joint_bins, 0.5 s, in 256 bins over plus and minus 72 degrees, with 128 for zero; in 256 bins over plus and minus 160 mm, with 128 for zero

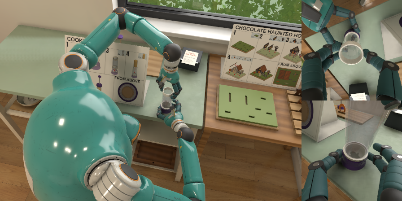R joints 49 33 -57 104 -101 27 -133, 402 128 26, 12 94 -33, 98 -7 16, 57, tips 0 -27 147, 12 54 146, -12 40 147. L joints 97 61 -74 115 -83 86 -167, 412 136 128, 1 -1 -100, -47 88 -1, 45, tips 0 32 145, 12 -31 147, -12 -31 146. Torso joints 469. Base. Camera 6 -465 954, 29 55 -78, 90 -44 3

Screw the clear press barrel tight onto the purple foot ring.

128 128 128 128 128 128 128 85 128 128 128 128 128 128 128 128 128 128 128 128 128 128 128 160 111 128 132 128 128 125 128 128 125 128 128 128 128 128
